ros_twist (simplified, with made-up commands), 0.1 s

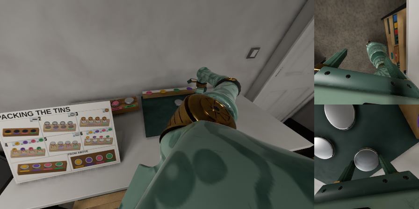R 23 -805 51, 0 0 -100, -1 -100 0, 70. L 360 309 330, 0 0 -100, 0 -100 0, 110. Base. Head -70 39. Camera 85 -81 536, 27 -73 -63, -94 -34 0

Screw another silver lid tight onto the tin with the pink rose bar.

right_twist: {linear: {x: 0.155, y: 0.080, z: 0.201}, angular: {x: -0.03, y: 0.01, z: 0.36}}
right_gripper: {position: 0.061}
left_twist: {linear: {x: 0.000, y: 0.000, z: 0.000}, angular: {x: 0.00, y: 0.00, z: 0.00}}
left_gripper: {position: 0.110}
cmd_vel: {linear: {x: 0.000, y: 0.000}, angular: {z: 0.00}}
head: {pan: 0.00, tilt: 0.00}
